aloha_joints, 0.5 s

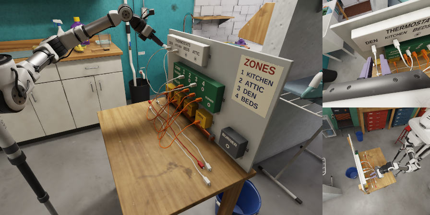R joints -72 98 69 84 95 64 -13, 879 275 397, 76 -2 -65, -3 -100 0, 22. Torso joints 607. Base. Camera 494 -615 585, 34 78 -52, 91 -40 0
[-1.265, 1.703, 1.203, 1.474, 1.658, 1.108, -0.229, 0.20, 0.607, 0.000, 0.000, 0.000]

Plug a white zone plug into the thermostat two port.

[-1.333, 1.612, 1.172, 1.734, 1.563, 1.105, -0.126, 0.20, 0.607, 0.000, 0.000, 0.000]
